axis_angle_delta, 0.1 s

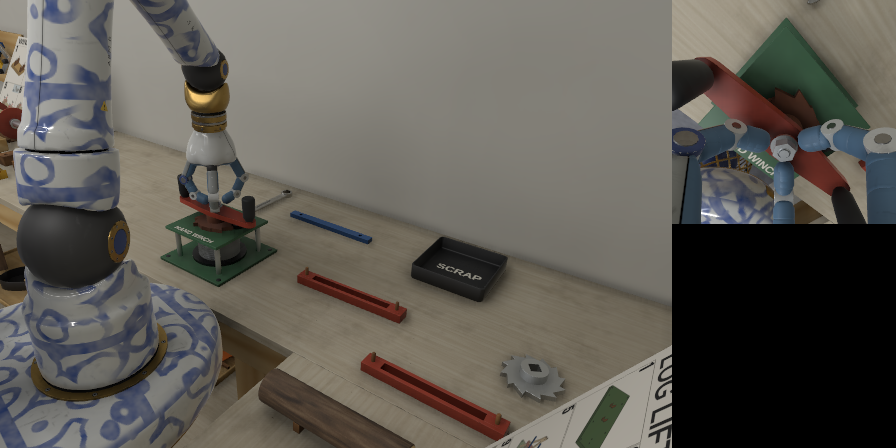R 364 207 109, -1 0 -100, 45 -89 -1, 27, tips 0 -22 132, 19 11 133, -19 11 133. Base. Camera -86 -556 517, 63 63 -46, 71 -70 3

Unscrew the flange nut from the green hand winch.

position: 0.0 0.0 0.1; rotation: 0.00 0.00 -1.00 26.9; thumb: 0.0 0.1 0.0; index: 0.0 0.0 0.0; middle: 0.0 0.0 0.0
base: 0.0 0.0 0.0
